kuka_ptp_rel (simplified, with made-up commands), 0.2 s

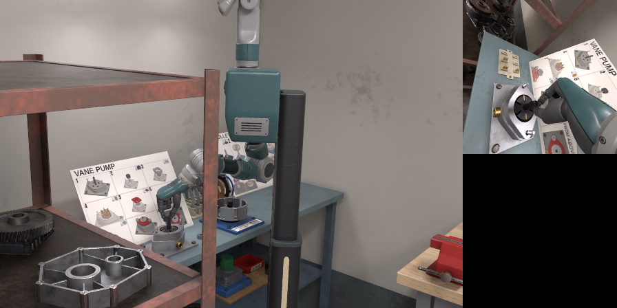R joints -15 19 -47 131 -25 -76 31, 300 -1 103, 8 -10 -99, 96 28 5, 0, tips 15 40 124, 16 53 125, 7 45 63, -11 42 56, -22 42 51. Torso joints 898. Base. Camera 49 1605 706, 3 -97 -23, -100 -3 3

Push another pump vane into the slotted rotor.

PTP_REL {A1 -0.68, A2 0.78, A3 0.58, A4 -0.09, A5 -0.13, A6 1.52, A7 1.06}
